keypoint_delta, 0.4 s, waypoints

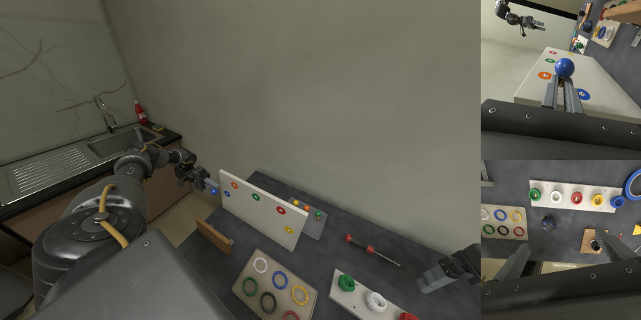R 403 367 84, 0 100 0, 95 0 -32, 110. L -105 514 497, 83 0 -55, 0 100 0, 11. Base. Head 40 36. Camera 695, 0 59 81, 100 0 0

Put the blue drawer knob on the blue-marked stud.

R500500500 L517539492500490503501512503 B500500500
